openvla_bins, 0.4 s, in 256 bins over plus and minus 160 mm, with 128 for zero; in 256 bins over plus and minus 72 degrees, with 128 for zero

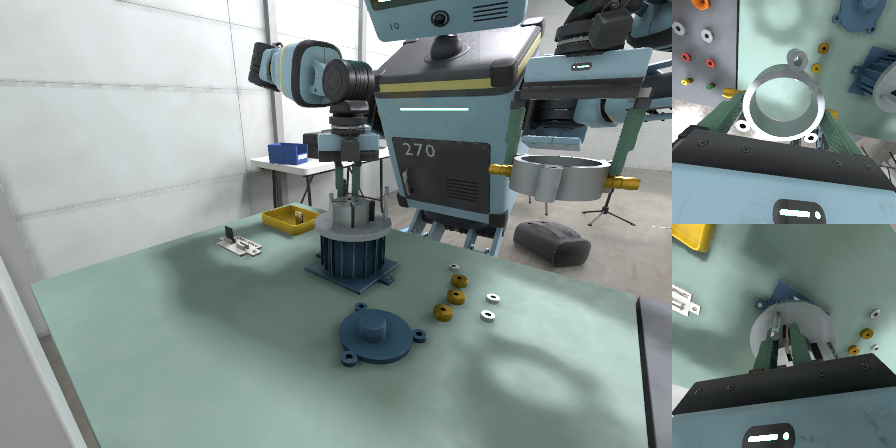R 23 -56 615, 1 93 37, 100 -4 7, 18. L 293 -85 401, 0 93 36, -76 -23 60, 104. Base. Camera 311, -1 -93 -36

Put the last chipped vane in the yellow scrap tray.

128 132 129 128 128 128 41 128 128 128 128 128 128 208 128 128 128
